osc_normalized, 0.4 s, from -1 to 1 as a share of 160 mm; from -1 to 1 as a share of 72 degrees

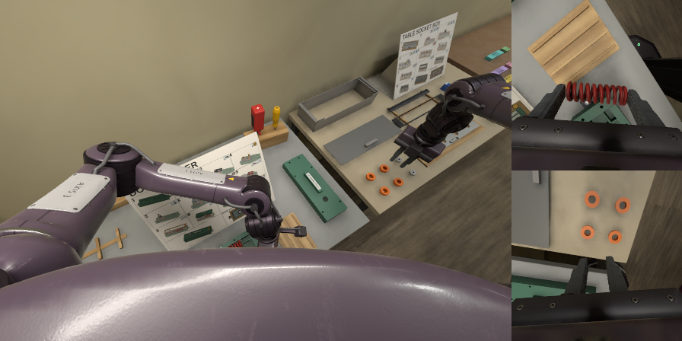R 496 -491 179, 0 0 -100, -71 -71 -1, 26. L 247 -60 90, -4 -21 -98, -98 20 0, 89. Base. Head 0 60. Camera 123 -3 769, 50 0 -87, 0 -100 0

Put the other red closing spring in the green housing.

[0.000, 0.000, 0.000, 0.000, 0.000, 0.000, 0.53, -0.103, 0.270, 0.038, 0.002, 0.000, -0.233, -0.45, 0.000, 0.000, 0.000, 0.000, 0.000]
